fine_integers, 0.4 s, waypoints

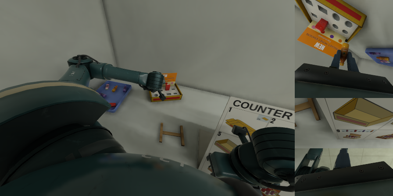R 269 -68 91, 0 0 -100, 54 -84 0, 0. L 470 359 126, 59 55 -60, -78 58 -24, 20. Base. Head 42 44. Camera 91 55 465, 54 48 -69, 67 -74 0
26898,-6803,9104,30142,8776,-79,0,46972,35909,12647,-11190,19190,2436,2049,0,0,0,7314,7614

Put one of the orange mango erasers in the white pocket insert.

26892,-6800,9098,30151,8777,-90,25,48981,34180,9157,-8777,19015,4714,973,-3,6,3,7294,7617
